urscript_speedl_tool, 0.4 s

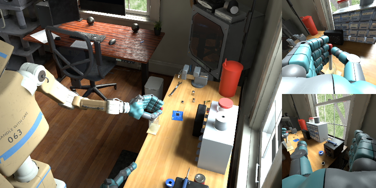R -7 1047 695, 91 7 42, 41 6 -91, 156, tips 0 -96 181, 43 93 184, 14 93 184, -14 93 184, -43 93 184. L 89 1117 1240, 93 28 24, 17 24 -95, 6, tips 0 20 179, 43 -12 183, 14 -12 183, -14 -12 183, -43 -11 183. Camera 1306, 0 63 78, 100 1 0

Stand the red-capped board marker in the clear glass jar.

speedl(in_tool([0.000, 0.000, 0.000, 0.00, 0.00, 0.00]), a=5) # right
rq_move(0) # right
set_thumb([0.000, 0.000, 0.000]) # right
set_index([0.000, 0.000, 0.000]) # right
set_middle([0.000, 0.000, 0.000]) # right
set_ring([0.000, 0.000, 0.000]) # right
set_little([0.000, 0.000, 0.000]) # right
speedl(in_tool([-0.065, 0.005, -0.001, 0.00, 0.00, 0.00]), a=5) # left
rq_move(255) # left
set_thumb([0.000, 0.000, 0.000]) # left
set_index([0.000, 0.000, 0.000]) # left
set_middle([0.000, 0.000, 0.000]) # left
set_ring([0.000, 0.000, 0.000]) # left
set_little([0.000, 0.000, 0.000]) # left
